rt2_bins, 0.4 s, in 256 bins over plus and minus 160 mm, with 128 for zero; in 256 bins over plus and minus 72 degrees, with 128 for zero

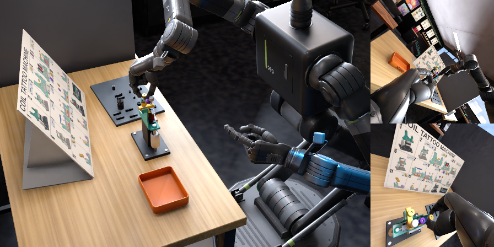R 542 -23 1017, 0 0 -100, 71 -71 0, 4, tips 14 34 124, 16 62 125, 7 45 62, -10 43 56, -22 42 50. L 335 199 996, 0 -99 14, -100 0 -2, 0, tips 33 -78 95, 29 -110 121, 6 -40 64, -10 -38 59, -22 -38 54. Base. Camera 916 1040 1798, -34 -71 -62, -90 43 0

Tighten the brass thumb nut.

0 128 127 128 129 128 208 244 128 128 128 128 128 128 128 128 128 128 128 128 128 128 128 128 127 128 128 128 128 255 128 128 128 128 128 128 128 128 128 128 128 128 128 128 128 128 128 128
